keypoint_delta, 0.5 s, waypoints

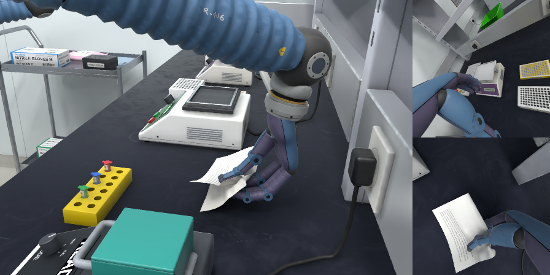R 49 328 567, -74 67 -2, 67 74 2, 1, tips 22 33 144, 23 50 142, 6 49 142, -11 50 137. L -122 129 1250, 0 100 0, -83 0 -56, 116, tips 15 27 139, 23 -111 142, 6 -111 142, -10 -112 137. Camera 373, 1 40 92, 100 -2 0

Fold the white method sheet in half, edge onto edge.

R505492499555552503555538503t500501500i501501501m500500500r500501500 L499500501500500499500499499
